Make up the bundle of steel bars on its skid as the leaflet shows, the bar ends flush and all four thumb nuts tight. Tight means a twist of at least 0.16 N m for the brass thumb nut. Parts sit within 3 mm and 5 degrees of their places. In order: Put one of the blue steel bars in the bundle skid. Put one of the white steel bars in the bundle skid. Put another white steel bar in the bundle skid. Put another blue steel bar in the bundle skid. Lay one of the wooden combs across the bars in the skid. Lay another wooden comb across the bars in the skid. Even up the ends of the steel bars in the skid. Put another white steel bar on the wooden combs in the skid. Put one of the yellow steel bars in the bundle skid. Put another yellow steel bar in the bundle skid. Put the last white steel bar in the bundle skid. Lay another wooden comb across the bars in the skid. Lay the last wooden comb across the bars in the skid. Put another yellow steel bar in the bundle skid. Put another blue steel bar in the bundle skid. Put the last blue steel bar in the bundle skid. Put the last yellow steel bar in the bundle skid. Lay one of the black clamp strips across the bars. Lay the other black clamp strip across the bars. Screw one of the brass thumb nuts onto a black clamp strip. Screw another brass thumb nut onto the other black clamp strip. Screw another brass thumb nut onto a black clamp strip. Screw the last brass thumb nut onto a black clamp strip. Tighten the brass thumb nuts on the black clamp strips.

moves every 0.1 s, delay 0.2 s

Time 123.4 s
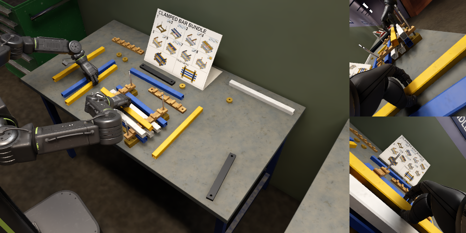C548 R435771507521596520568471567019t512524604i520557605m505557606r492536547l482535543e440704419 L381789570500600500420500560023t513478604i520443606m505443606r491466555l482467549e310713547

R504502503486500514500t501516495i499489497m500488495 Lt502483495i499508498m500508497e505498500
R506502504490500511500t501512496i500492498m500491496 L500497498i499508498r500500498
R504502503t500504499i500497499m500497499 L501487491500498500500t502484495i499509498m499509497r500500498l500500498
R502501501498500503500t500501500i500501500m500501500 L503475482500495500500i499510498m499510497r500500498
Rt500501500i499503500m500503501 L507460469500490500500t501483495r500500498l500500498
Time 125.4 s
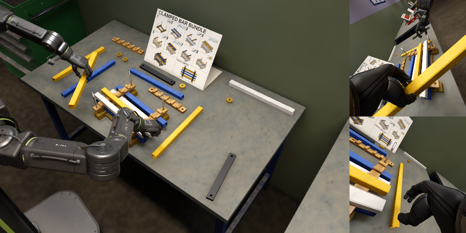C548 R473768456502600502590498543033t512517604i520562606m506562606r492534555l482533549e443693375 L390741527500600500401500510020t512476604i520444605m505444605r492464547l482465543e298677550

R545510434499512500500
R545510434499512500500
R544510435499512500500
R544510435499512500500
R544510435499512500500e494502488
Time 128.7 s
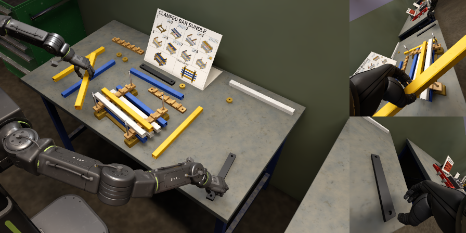C548 R538778406500600500599500515033t512517604i520562606m506562606r492533556l482533550e464697366 L394741526500600500400500498020t512476604i520444605m505444605r492464547l482465543e299678535

B523444556
B524441559
B525438561
B526436562
B526436563
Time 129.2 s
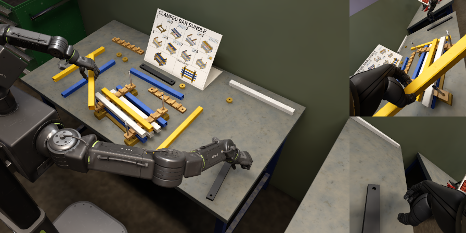C548 R566779437500600500594500535033t512517604i520562606m506562606r492533556l482533550e503697383 L400741525500600500403500477020t512476604i520444605m505444605r492464547l482465543e306678514

B526436563
B526437563
B525439561
B524441558
B522444555
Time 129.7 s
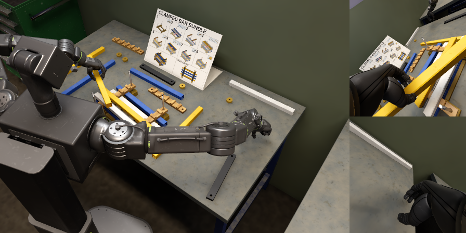C548 R590779479500600500583500556033t512517604i520562606m506562606r492533556l482533550e541697412 L408741525500600500411500455020t512476604i520444605m505444605r492464547l482465543e319678493

B521447552
B519452548
B517457543
B514462537
B512468531
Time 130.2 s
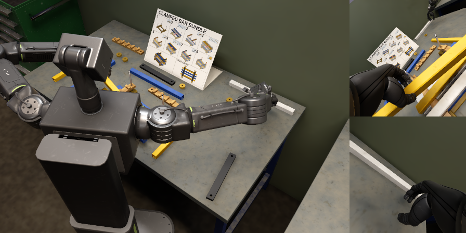C548 R601779517500600500570500571033t512517604i520562606m506562606r492533556l482533550e566697440 L414741527500600500421500439020t512476604i520444605m505444605r492464547l482465543e332678478

B509475525
B507482518
B504488511
hold
hold
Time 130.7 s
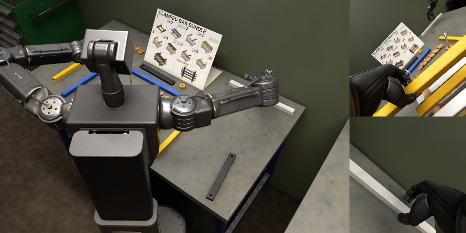C548 R604779536500600500564500577033t512517604i520562606m506562606r492533556l482533550e574697454 L417741528500600500427500431020t512476604i520444605m505444605r492464547l482465543e338678473

hold
hold
hold
hold
hold
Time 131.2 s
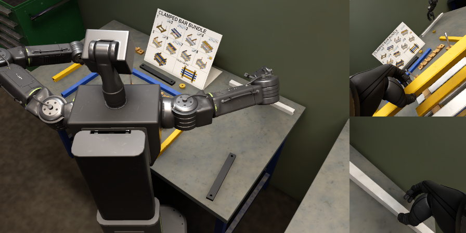C548 R604778537500600500563500578033t512517604i520562606m506562606r492533556l482533550e575697455 L417741528500600500428500431020t512476604i520444605m505444605r492464547l482465543e339678473

hold
hold
R497501504 L508507494501500499500
R496503508500499500500 L519518488502500498500
R495504511 L533532481504499497500
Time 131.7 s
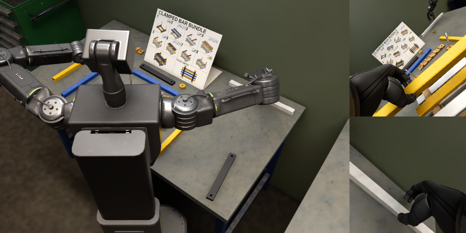C548 R604779538500600500563500578033t512517604i520562606m506562606r492533556l482533550e575697455 L417741528500600500428500431020t512476604i520444605m505444605r492464547l482465543e340678473

R495504511500499500500 L542541475506499494500
L547545472509499491500
L546544471511499488500
L538536475510499488500
R499498499 L528526481509500490500
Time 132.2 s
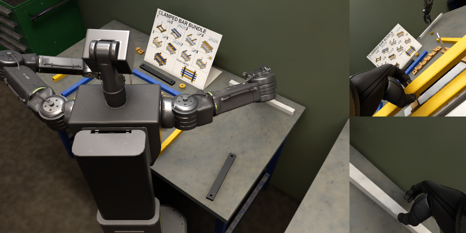C548 R603781542500600500562500578033t512517604i520562606m506562606r492533556l482533550e573699460 L433757520507599508429510430020t513476604i520444605m505444605r492464547l482465543e345694481

L516514488506500494500
L507506494
hold
L499499499500500499500
L499498499
